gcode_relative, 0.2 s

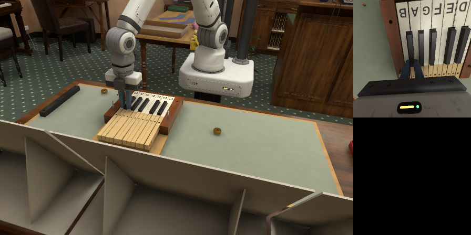R 533 -220 72, 0 0 -100, -1 100 0, 10. Base. Camera 1230 125 529, -81 -19 -55, -25 97 4

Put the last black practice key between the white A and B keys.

G91 G1 X0.0 Y0.0 Z0.0 A0.0 B0.0 C0.0 S25.1
